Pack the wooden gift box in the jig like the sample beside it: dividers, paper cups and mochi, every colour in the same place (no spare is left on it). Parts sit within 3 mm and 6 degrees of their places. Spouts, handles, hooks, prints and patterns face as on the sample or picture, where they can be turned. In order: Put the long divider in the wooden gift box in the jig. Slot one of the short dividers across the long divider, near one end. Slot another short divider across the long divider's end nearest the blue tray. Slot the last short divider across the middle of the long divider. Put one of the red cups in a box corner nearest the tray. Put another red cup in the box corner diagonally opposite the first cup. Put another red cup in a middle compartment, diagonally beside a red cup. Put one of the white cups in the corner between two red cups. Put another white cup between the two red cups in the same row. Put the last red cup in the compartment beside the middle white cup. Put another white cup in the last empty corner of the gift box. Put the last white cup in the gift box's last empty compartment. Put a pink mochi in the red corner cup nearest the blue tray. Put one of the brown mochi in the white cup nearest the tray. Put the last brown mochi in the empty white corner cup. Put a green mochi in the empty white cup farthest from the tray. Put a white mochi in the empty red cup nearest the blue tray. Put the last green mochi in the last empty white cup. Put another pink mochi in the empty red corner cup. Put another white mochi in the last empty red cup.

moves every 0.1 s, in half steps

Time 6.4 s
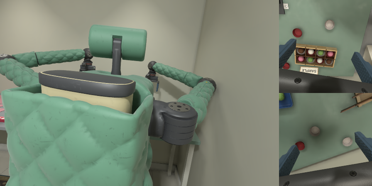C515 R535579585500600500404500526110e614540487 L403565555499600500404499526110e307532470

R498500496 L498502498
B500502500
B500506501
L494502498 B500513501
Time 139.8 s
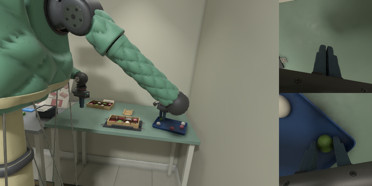C515 R562631546500600499448501585029e551553422 L404607518500600500410500544002e292509554

R498500498502500500509
Re499498514
hold
hold
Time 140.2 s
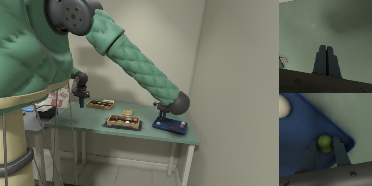C515 R562631546500600500448500585029e552553421 L404607518500600500410500544002e292509554

hold
hold
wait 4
R498494498
R498488498
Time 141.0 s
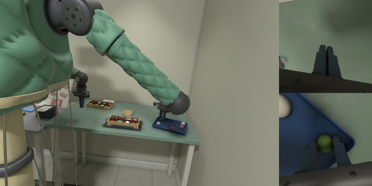C515 R562631546500600500448500585029e552553421 L404607518500600500410500544002e292509554

R498472498
R494458498
R478444494
R459438487500498500500
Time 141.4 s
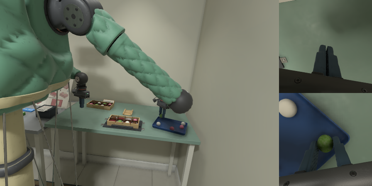C515 R559622545500600500448500585029e554550420 L404607518500600500410500544002e292509554

R429458478498496500500
R408484473498494500500
R398502470500492500500
R398504470500492500500
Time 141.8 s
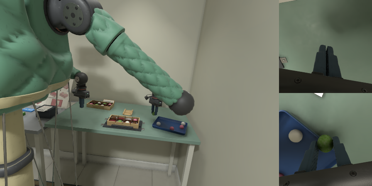C515 R541618540500600500444500583029e554550415 L404607518500600500410500544002e292509554

R400506470500494500500
R396504470500494502500
R398504470500494502500e486520501
R398502470500492500500
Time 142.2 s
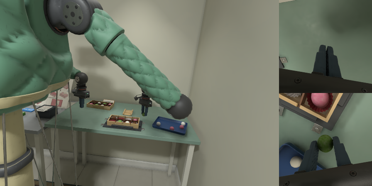C515 R520619534500600500440500580029e552554412 L404607518500600500410500544002e292509554

R396504470500492500500
R398504470500494500500
R402504470498494500500
R412502475500494500500
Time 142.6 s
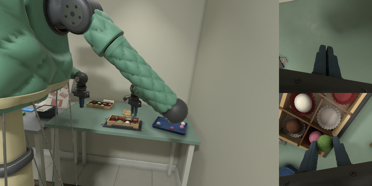C515 R500619528500600499436501577029e548559411 L404607518500600500410500544002e292509554

R431502481
R457502487500498502500
R479502492
R492500495500498500500
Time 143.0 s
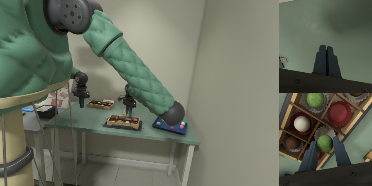C515 R492620526500600499435500576029e545563411 L404607518500600500410500544002e292509554

R498500498
hold
R498502498
R498514498
R500528496
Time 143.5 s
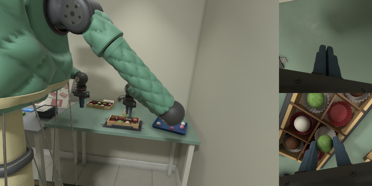C515 R492621526500600500435500576029e545563411 L404607518500600500410500544002e292509554

R500532496
R500528498
R498522500
R496514500502498500510
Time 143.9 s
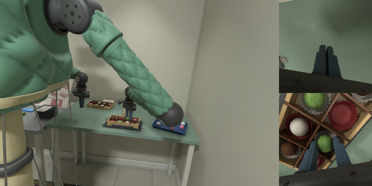C515 R492627526500600499435500576029e543564411 L404607518500600500410500544002e292509554

R496506498500498500504
R498502498500500500500
hold
hold
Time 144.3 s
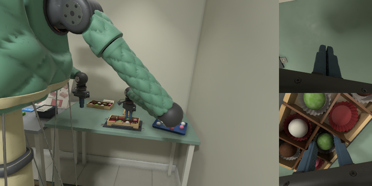C515 R492627526500600500434500575033e543564410 L404607518500600500410500544002e292509554

hold
hold
R498472498
R504446496
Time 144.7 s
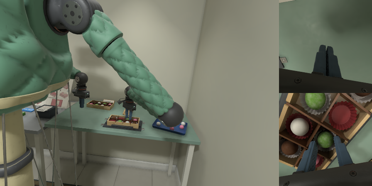C515 R492623526500600500434500575033e543564410 L404607518500600500410500544002e292509554

R535446491
R569468483500500498505
R596486477e548444474
R606500476500500500500
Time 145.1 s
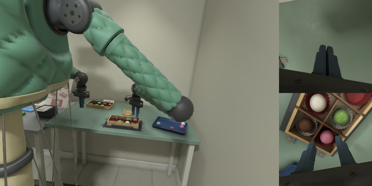C515 R508618522500600500434500575038e551555406 L404607518500600500410500544002e292509554

R610506474
R610508474
R610506474
R608508476
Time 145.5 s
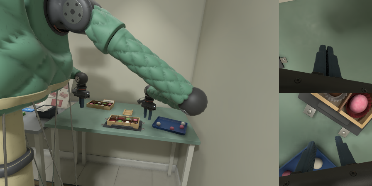C515 R531619518500600500434500575038e560543398 L404607518500600500410500544002e292509554

R610508474
R610506476
R608508474
R608506474
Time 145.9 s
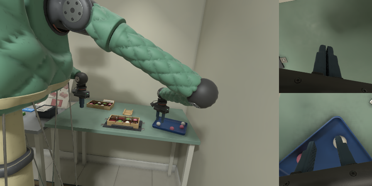C515 R555621513500600500434500575038e565532392 L404607518500600500410500544002e292509554

R606506474
R600506478
R576506482
R549502488
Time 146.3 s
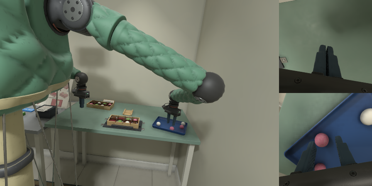C515 R573622509500600500434500575038e568525389 L404607518500600500410500544002e291509554

R525500494
hold
hold
hold
hold
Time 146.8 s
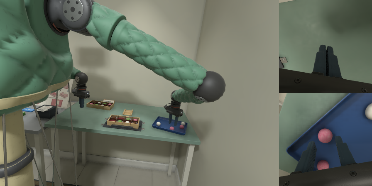C515 R575622508500600500434500575038e569525389 L404607518500600500410500544002e291509554

R498516496
R498532496
R496540498
R498534500
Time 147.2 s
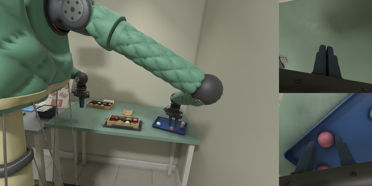C515 R575627508500600500434500575038e567528390 L404607518500600500410500544002e291509554

R498526498
R498514498
hold
R496502498
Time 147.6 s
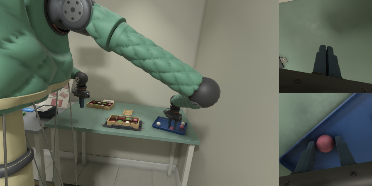C515 R575631508500600500434500575038e566531390 L404607518500600500410500544002e291509554

R498500498500500500497
hold
hold
R498500498500500500497
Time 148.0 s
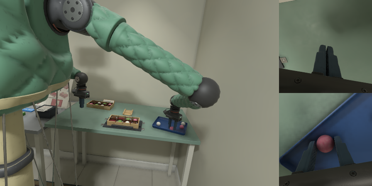C515 R575631508500600500434500575035e566531390 L404607518500600500410500544002e291509554

hold
R498500498500500500497
hold
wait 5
R498500498500500498497
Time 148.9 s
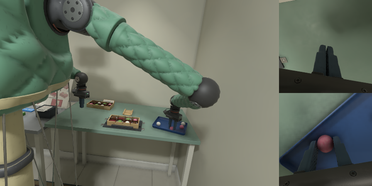C515 R575631508500600500434500575031e566531390 L404607518500600500410500544002e291509554

R498500498500500498496
R498500498500500500509
hold
R498500498500500500497
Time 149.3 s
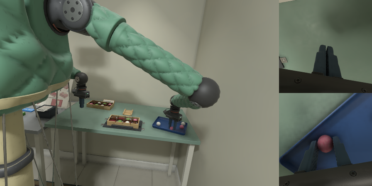C515 R575631508500600500434500575029e566531390 L404607518500600500410500544002e291509554

hold
hold
R498500498500500500509
hold
R498500498500500500497
R498500498500500500496
R498500498500500500509
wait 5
R498494498
R498488498500500498509
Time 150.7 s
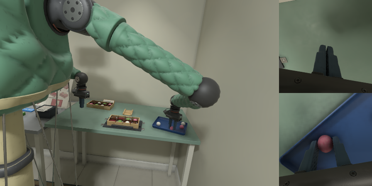C515 R575631508500600499434500575029e566531390 L404607518500600500410500544002e291509554

R498472498
R494458498
R476442498
R452436500
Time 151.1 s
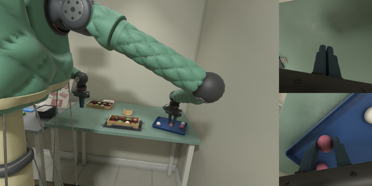C515 R572621508501600500434501575029e568525389 L404607518500600500410500544002e291509554

R424456502
R400486502
R387502503
R389504505
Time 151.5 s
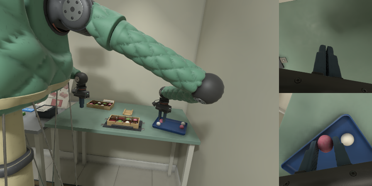C515 R552618509501600499434501575029e568526389 L404607518500600500410500544002e291509554

R391502504
R389502503
R391502504
R390504501
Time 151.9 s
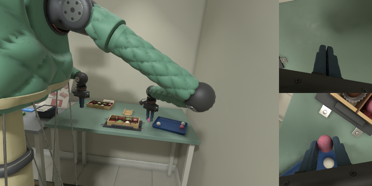C515 R529618510501600499434501575029e563536391 L404607518500600500410500544002e292509554

R389502503
R389502503
R387502503
R385502503
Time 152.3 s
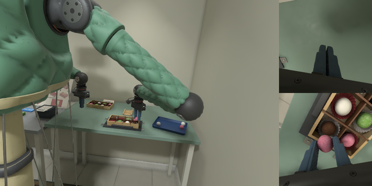C515 R509618511501600499434501575029e556548395 L404607518500600500410500544002e292509554

R387502503
R387504503e455558541
R387504503502500502500
R391502504
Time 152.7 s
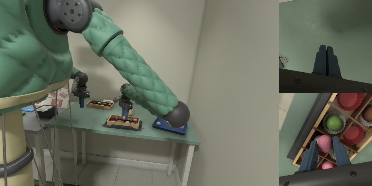C515 R483619512500600500434500575029e547560402 L404607518500600500410500544002e292509554

R393502504
R397500504
R422502502
R450502500
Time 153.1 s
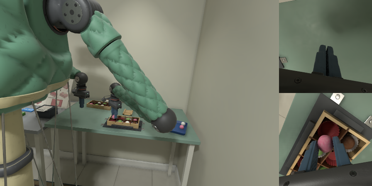C515 R465619513500600500434500575029e536571408 L404607518500600500410500544002e292509554

R476502500
R492502497
hold
hold
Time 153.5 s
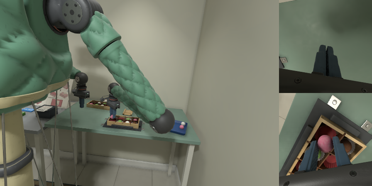C515 R463619513500600500434500575029e534572409 L404607518500600500410500544002e292509554

R498516500500500498500
R498530502
R496536500
R496530500
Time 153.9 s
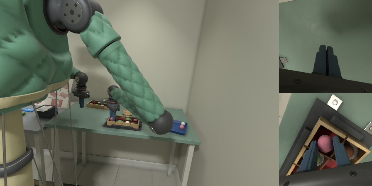C515 R463625514500600500434500575029e533573409 L404607518500600500410500544002e292509554

R498522498
R500514498500500500510
R498506498500500500504
hold
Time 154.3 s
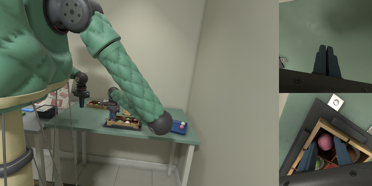C515 R463627514500600500434500575033e533574408 L404607518500600500410500544002e292509554

hold
hold
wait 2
R498472500
R504448500
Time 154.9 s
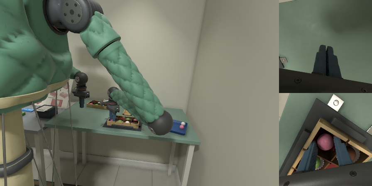C515 R463625514500600500434500575033e533574409 L404607518500600500410500544002e292509554

R534448503500506498500e527478514
R566466505500512500505
R592484509500516500500
R602500510498518500500
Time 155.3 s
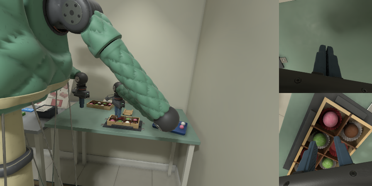C515 R475617515500600500440500580038e540568407 L404607518500600500410500544002e292509554

R604508510500518500500
R604508510500518500500
R604508510500520498500
R601506512500518498500
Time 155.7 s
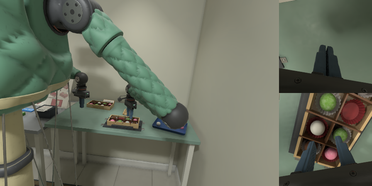C515 R497619518500600499451501587038e546561402 L404607518500600500410500544002e292509554

R606506510500518498500
R602506510500518500500e524470496
R606506510500520500500
R605506512500518498500
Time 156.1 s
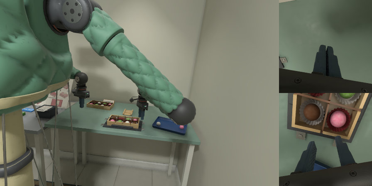C515 R519620520500600499463501593038e552554399 L404607518500600500410500544002e292509554

R606508510500518498500
R604506510500518498500
R600506510502518500500
R592504509502516500500
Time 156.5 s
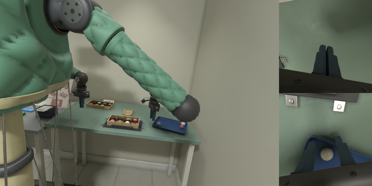C515 R541622523500600499476501597038e554551398 L404607518500600500410500544002e292509554

R566504505500512498500
R544502505500508498500
R518500501
hold
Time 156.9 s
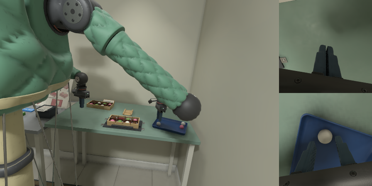C515 R552622524500600499482501598038e555549399 L404607518500600500410500544002e292509554

R498500498
hold
R498504498
R498518496
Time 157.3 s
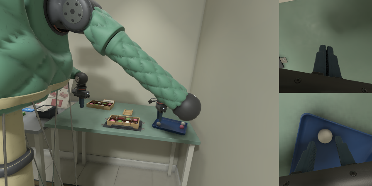C515 R552623524500600499482501598038e555549399 L404607518500600500410500544002e292509554

R498532496
R498538496502500500500
R498534498
R498526498
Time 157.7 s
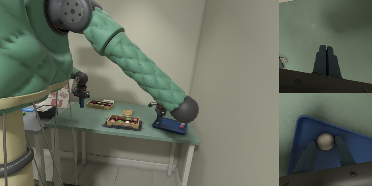C515 R552630524500600500482500598038e553552399 L404607518500600500410500544002e292509554

R498514500
R498506500
hold
hold
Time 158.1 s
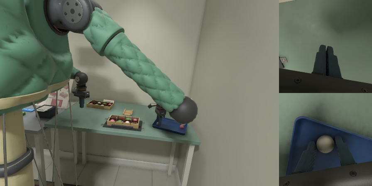C515 R552632524500600500482500598038e552553399 L404607518500600500410500544002e292509554

R498498498500500500497
hold
R498500498500500500497
R498500498
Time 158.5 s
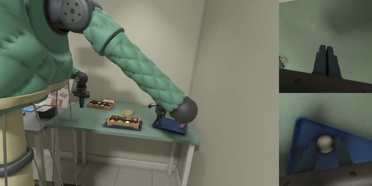C515 R552631524500600500482500598033e553553399 L404607518500600500410500544002e292509554

hold
R498500498500500498497
hold
hold
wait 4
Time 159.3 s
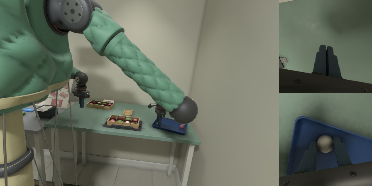C515 R552631524500600500482500598031e553553399 L404607518500600500410500544002e292509554

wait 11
R498494498
R498488498
R498472500
R494458500
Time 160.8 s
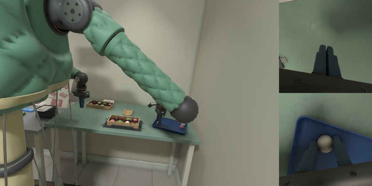C515 R552629524501600500482500598031e553552399 L404607518500600500410500544002e292509554

R478444498500496500500
R454440498500492502500
R426462500500486500500e503498516
R404486503500480500500
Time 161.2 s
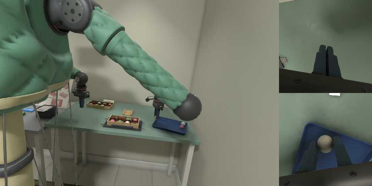C515 R544618524500600500476500597030e556549398 L404607518500600500410500544002e292509554

R391502504500478500500
R389504503500478500500
R392504502500478500500
R392502502500478500500
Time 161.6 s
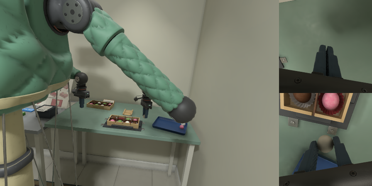C515 R521619525501600500461500592030e552555402 L404607518500600500410500544002e292509554

R391502504500478500500
R394504502500478502500
R392504502500478502500
R391502504500478500500
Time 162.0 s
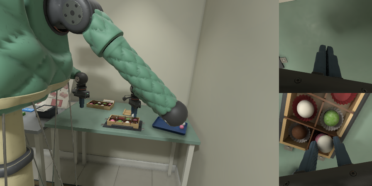C515 R499619526500600500447500585030e545562408 L404607518500600500410500544002e292509554

R400504502500480500500
R406502503500482500500
R430502501500486500500
R452502500500490500500e484512529
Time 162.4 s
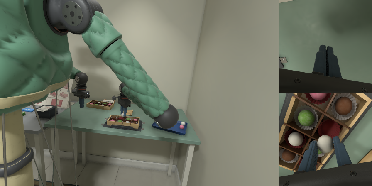C515 R480620527500600500436500577030e539568414 L404607518500600500410500544002e292509554

R478500498
hold
hold
hold
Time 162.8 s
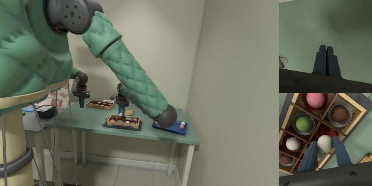C515 R478620527500600500435500576030e538569416 L404607518500600500410500544002e292509554

R498516500
R498530500500498502500
R498536498
R500530498500500500500
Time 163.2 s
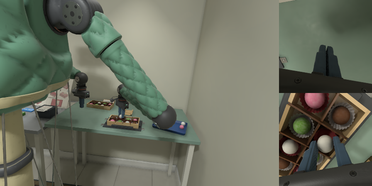C515 R478624527499600500434500575030e537570415 L404607518500600500410500544002e292509554

R498522498
R498512500500500500504
R498506500
hold
